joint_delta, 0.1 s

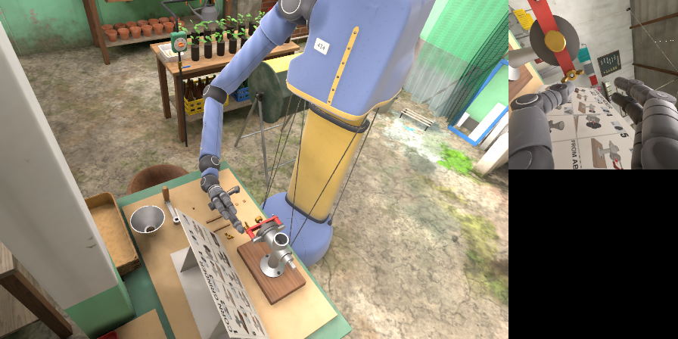R joints 22 30 -52 92 -3 31 60, 769 81 1064, 40 86 30, 22 -42 88, 66, tips 0 -44 177, 15 45 178, -15 45 178. Torso joints 919. Base. Camera 1257 467 1964, -57 -39 -72, -64 76 9

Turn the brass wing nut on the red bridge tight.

R487501497513505494489505t500495500i500500500m500500500 B500500500
